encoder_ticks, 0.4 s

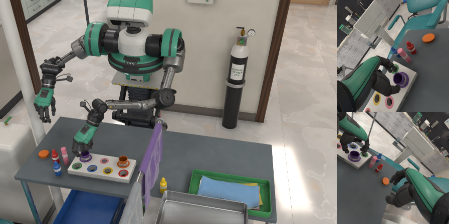R joints 29 55 -11 122 47 -88 32, 492 -288 160, 0 0 -100, 100 0 0, 40, tips 15 19 125, 24 74 125, 6 75 125, -10 40 66, -21 39 59. L joints 60 2 -50 73 28 -73 19, 595 -88 80, 0 1 -100, -87 50 0, 47, tips 14 -16 124, 24 -77 126, 6 -77 125, -10 -40 66, -22 -39 60. Torso joints 257. Base. Camera 1620 497 1115, -79 -16 -59, -20 98 1
2380,2671,1919,3435,2578,1051,2410,40,15,19,125,24,74,125,6,75,125,-10,40,66,-21,39,59,2727,2065,1479,2875,2371,1221,2268,47,14,-16,124,24,-77,126,6,-77,125,-10,-40,66,-22,-39,60,257,0,0,2048

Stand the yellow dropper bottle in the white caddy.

2380,2671,1919,3435,2578,1051,2410,40,15,19,125,24,75,125,6,75,125,-10,41,66,-21,39,60,2733,2093,1499,2916,2381,1184,2272,47,15,-16,124,24,-78,126,6,-76,125,-10,-40,65,-21,-39,59,257,0,0,2048
